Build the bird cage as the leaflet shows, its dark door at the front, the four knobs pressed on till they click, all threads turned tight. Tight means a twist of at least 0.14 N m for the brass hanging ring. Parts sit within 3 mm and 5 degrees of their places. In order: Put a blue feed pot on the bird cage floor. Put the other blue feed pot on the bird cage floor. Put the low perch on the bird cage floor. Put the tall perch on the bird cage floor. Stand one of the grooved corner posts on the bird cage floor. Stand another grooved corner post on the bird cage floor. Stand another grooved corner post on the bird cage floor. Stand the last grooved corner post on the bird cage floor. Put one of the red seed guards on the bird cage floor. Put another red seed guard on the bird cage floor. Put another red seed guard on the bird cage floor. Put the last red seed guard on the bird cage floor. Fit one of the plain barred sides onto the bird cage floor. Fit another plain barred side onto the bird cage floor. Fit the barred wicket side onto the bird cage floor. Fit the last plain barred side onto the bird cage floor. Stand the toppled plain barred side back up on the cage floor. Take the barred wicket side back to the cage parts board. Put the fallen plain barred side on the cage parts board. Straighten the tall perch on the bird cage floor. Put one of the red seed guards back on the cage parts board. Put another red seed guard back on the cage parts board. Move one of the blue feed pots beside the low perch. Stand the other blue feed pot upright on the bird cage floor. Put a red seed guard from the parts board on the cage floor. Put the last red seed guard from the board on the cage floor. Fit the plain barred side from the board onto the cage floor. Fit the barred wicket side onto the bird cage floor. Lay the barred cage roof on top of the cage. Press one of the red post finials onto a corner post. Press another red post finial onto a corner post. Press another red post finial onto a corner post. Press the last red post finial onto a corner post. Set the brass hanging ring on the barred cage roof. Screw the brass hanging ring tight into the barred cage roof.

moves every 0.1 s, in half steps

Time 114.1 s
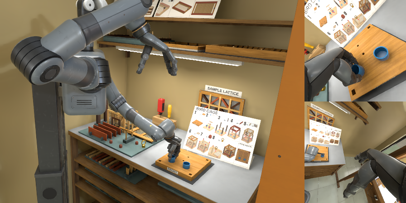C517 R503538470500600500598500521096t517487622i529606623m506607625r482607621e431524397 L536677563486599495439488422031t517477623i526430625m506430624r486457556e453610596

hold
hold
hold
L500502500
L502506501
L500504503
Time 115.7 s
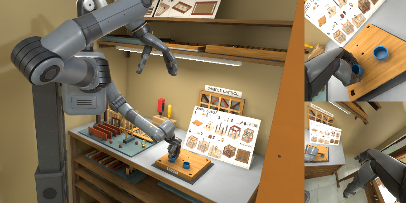C517 R503538470500600500598500521096t517487622i529606623m506607625r482607621e431524397 L537678563486599495439488422031t517477623i526430625m506430624r486457556e453610595

L498508499
hold
hold
hold
L500502500498500499500e501496508
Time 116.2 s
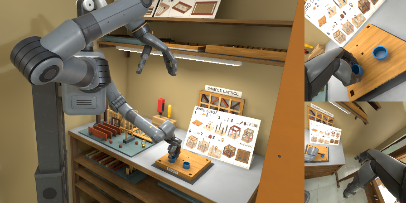C517 R503538469500600500598500521096t517487622i529606623m506607625r482607621e431524397 L537678563487599496439488422031t517477623i526430625m506430624r486457556e453610595

L497496500
L499492502
L500490500
hold
hold
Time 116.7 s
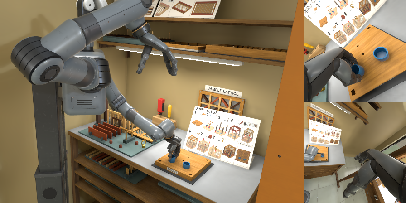C517 R503538470500600500598500521096t517487622i529606623m506607625r482607621e431524397 L537676563487599495439488422031t517477623i526430625m506430624r486457556e453610597

hold
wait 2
L500504500
L500506500
L500504500
L497502500
